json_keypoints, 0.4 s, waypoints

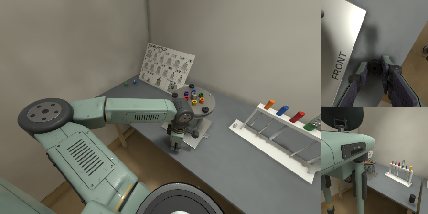R 530 67 803, 1 0 -100, -99 -10 0, 25. Base. Head 22 45. Camera 232 30 1352, 66 26 -70, 37 -93 0
{"arm": {"points": [529.4, 67.4, 922.7, 552.4, 69.4, 802.8, 507.7, 64.7, 802.6]}, "base": [0.0, 0.0, 0.000], "head": [0.378, 0.778]}

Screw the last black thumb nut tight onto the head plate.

{"arm": {"points": [516.1, 65.7, 945.5, 533.6, 68.4, 825.6, 499.0, 61.9, 825.5]}}
